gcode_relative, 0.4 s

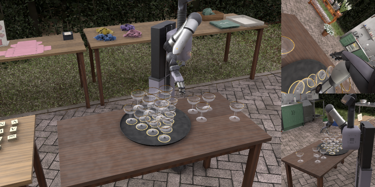R 309 -455 258, -1 -1 -100, 83 -55 0, 81, tips 13 -21 97, 17 99 100, 3 100 99, -10 101 96. Base. Camera 1043 -1778 1055, -54 69 -48, 80 61 -3

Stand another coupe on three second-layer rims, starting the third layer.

G91 G1 X71.3 Y60.2 Z-25.1 A0.2 B0.3 C11.7 S80.6
